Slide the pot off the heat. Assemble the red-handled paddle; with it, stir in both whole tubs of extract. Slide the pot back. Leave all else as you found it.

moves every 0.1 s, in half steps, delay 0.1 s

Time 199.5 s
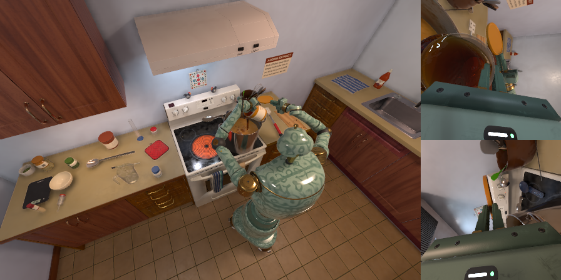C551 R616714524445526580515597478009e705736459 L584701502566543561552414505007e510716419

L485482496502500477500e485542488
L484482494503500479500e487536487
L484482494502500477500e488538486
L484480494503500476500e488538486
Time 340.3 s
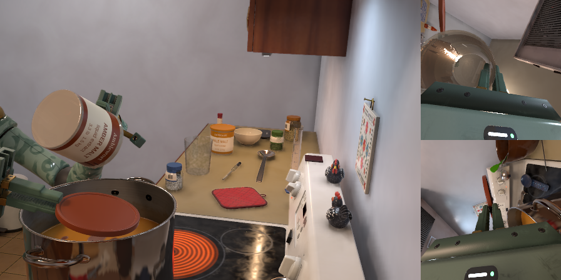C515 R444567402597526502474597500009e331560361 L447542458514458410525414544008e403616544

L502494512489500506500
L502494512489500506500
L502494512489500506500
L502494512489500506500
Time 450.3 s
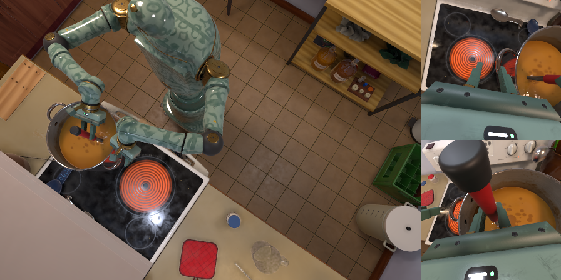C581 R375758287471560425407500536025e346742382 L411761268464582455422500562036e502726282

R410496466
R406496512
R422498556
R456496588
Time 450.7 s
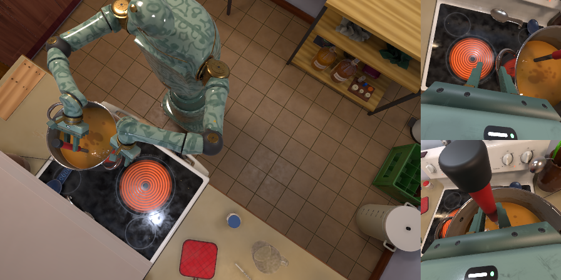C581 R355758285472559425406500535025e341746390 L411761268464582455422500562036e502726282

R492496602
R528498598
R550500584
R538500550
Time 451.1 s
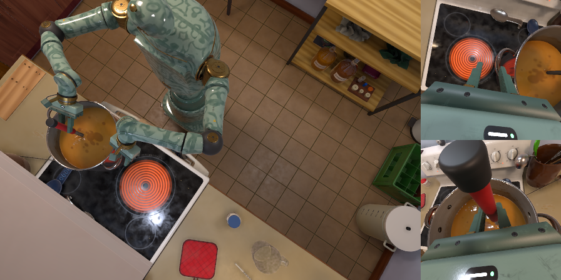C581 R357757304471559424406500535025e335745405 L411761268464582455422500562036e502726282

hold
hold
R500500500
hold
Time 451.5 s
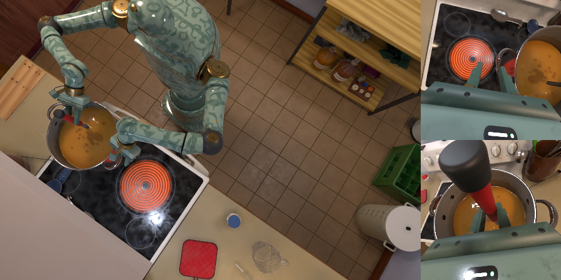C581 R360758307471560425407500536025e335744406 L411761268464582455422500562036e502726282

hold
hold
hold
R546498508
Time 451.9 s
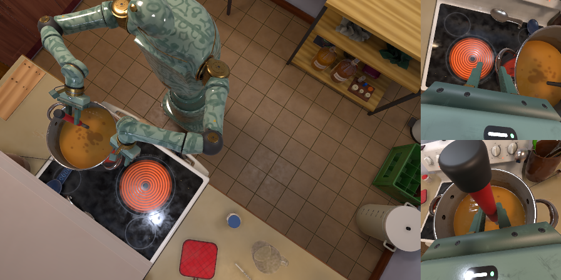C581 R360758308471559425407500536025e335744406 L411761268464582455422500562036e502726282

R590496508e516466460
R598496474e530468428
R578498436
R542500410
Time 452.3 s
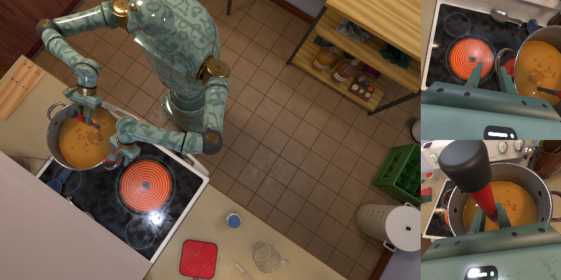C581 R377758304471560425407500536025e341739391 L411761269464582455422500562036e502726282

R508496402
R476498404
R452496410
R426496430
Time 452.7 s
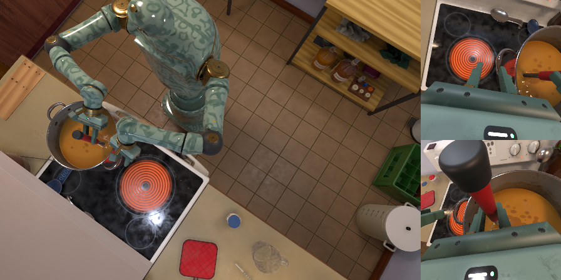C581 R376758283471560425407500536025e349742378 L411761268464582455422500562036e502726282

R408498454
R398496494
R402496532
R422498568
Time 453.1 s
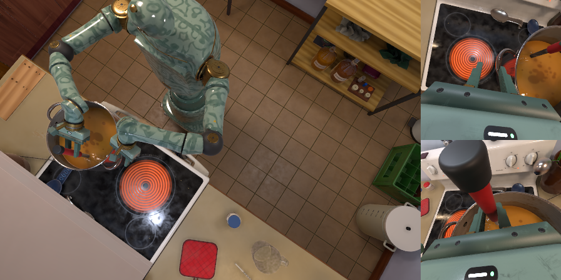C581 R357758275472560425407500536025e345745383 L411761268464582455422500562036e502726282

R450498592
R482496602
R510498604
R538498596
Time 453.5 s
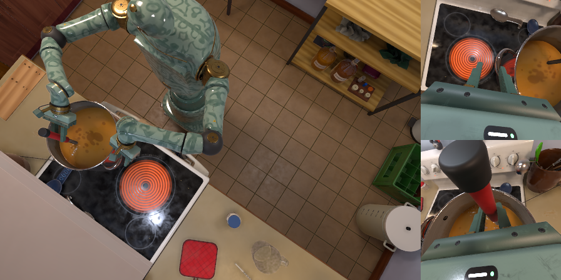C581 R348758295471559424407500536025e335746403 L411761268464582455422500562036e502726282

R558498586
R580498568
R596498544
R602500504
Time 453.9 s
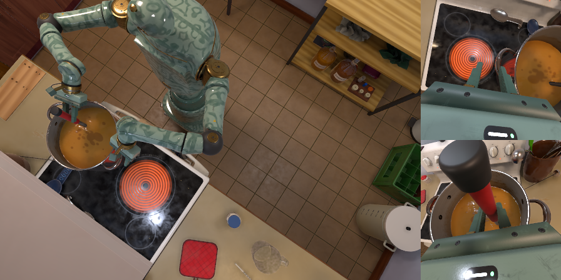C581 R365758313471559425407500536025e334742408 L411761268464582455422500562036e502726282

R600498466
R578498432
R548498408
R516498400
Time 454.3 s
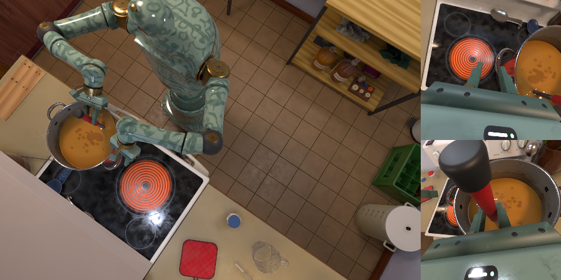C581 R380758303471560425407500536025e343738388 L411761268464582455422500562036e502726282

R488498402
R460496408
R438496418
R418496442
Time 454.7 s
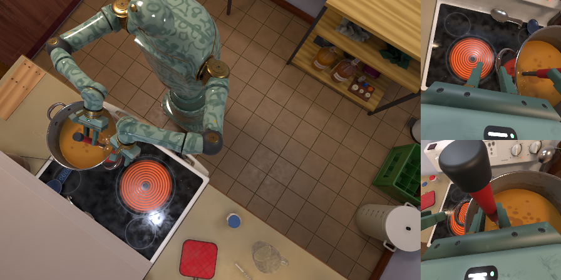C581 R376758281471560425407500536025e350742378 L411761268464582455422500562036e502726282

R402498470
R400496514
R412496552
R440498582
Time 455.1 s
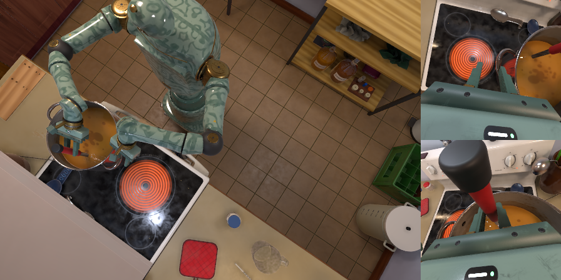C581 R356758278472559425407500536025e343745386 L411761268464582455422500562036e502726282

R476498600
R510498602
R538498596
R564498578
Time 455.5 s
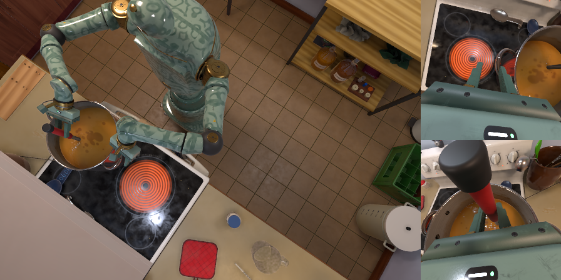C581 R353758299471559424407500536025e335745403 L411761268464582455422500562036e502726282

R586498552e502472502
R596498508e518470456
R592498464e532472424
R564498428
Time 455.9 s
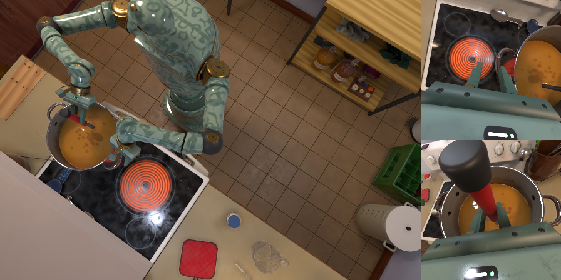C581 R373758305471559425407500536025e339740396 L411761268464582455422500562036e502726282

R528498406
R488498404
R454498412
R424498438
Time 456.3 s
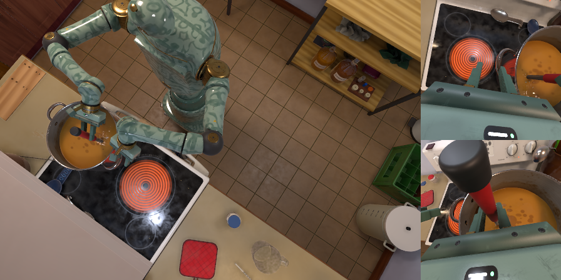C581 R374758286471560425407500536025e347741382 L411761268464582455422500562036e502726282

R406498470
R410496518
R426496562
R462496590
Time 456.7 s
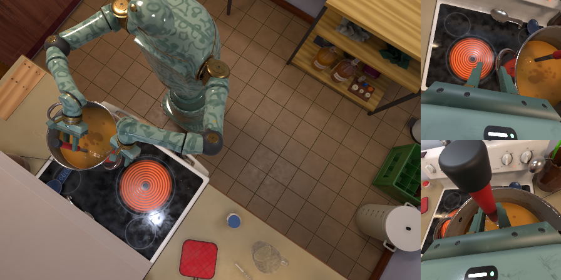C581 R356758283472559425407500535025e341744391 L411761268464582455422500562036e502726282

R496498602
R532498598
R552498580
R540498546
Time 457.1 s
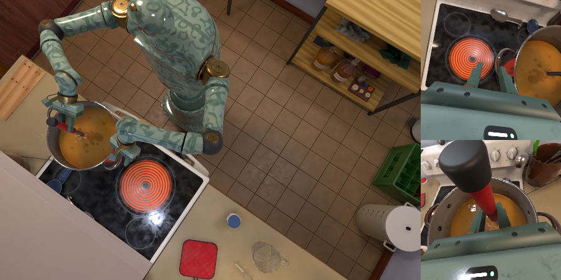C581 R359758306471559424407500535025e335743405 L411761268464582455422500562036e502726282

R516500516
hold
hold
hold
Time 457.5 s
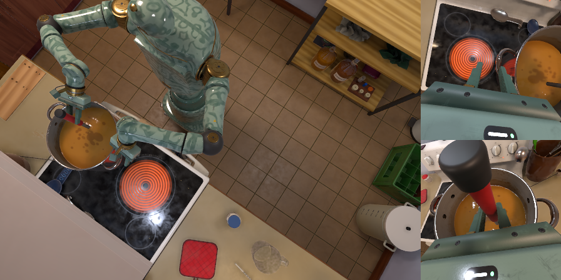C581 R360758308471560425407500536025e335743406 L411761268464582455422500562036e502726282

hold
R534496508
R566496512
R582498486
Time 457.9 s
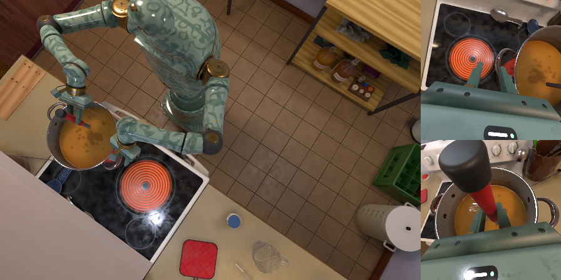C581 R365758309471559425407500536025e336741403 L411761268464582455422500562036e502726282

R580498454
R556498424
R526498406
R494498404
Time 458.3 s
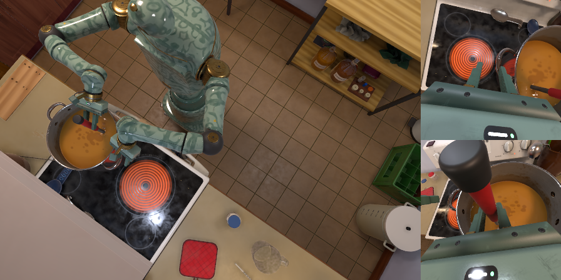C581 R380758297471560425407500536025e345739385 L411761268464582455422500562036e502726282

R468498408
R442498420
R422496436
R406498468
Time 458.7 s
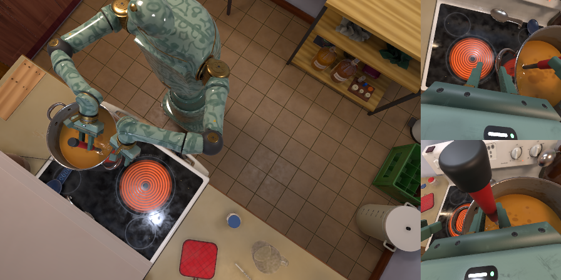C581 R369758275472560425407500536025e350742378 L411761268464582455422500562036e502726282

R400498502
R410496540
R428496572
R458498592
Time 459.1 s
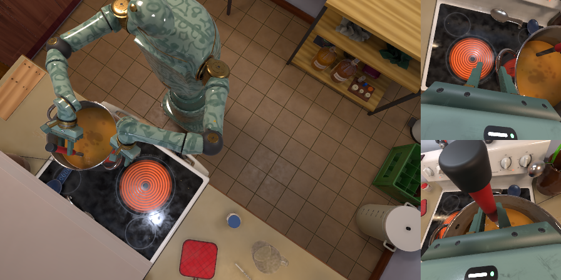C581 R350758282472559425407500535025e342745389 L411761268464582455422500562036e502726282

R486498600
R514498602
R538498598
R560498584
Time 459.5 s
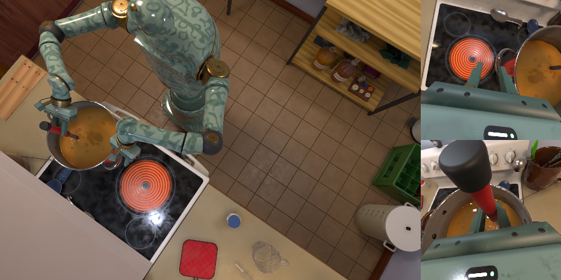C581 R351757304471559424407500535025e334745407 L411761268464582455422500562036e502726282

R578500568
R592500538
R600498506
R594498468
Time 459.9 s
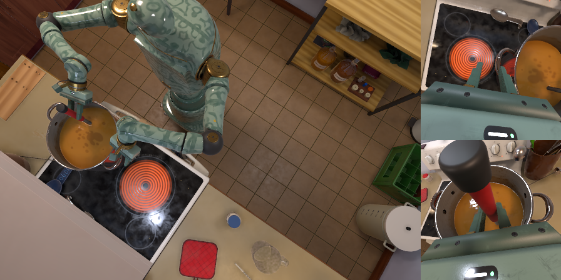C581 R367758313471559425407500536025e336740404 L411761268464582455422500562036e502726282

R576498438
R550498416
R522498404
R492498402
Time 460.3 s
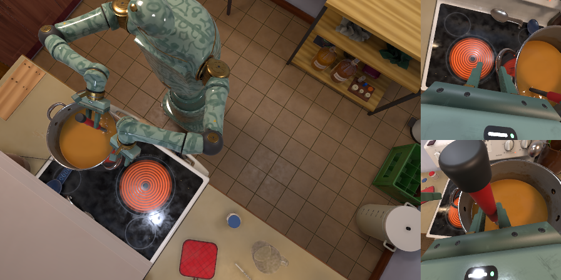C581 R382758298471560425407500536025e345738385 L411761268464582455422500562036e502726282

R468498406
R444498416
R424496434
R408496464
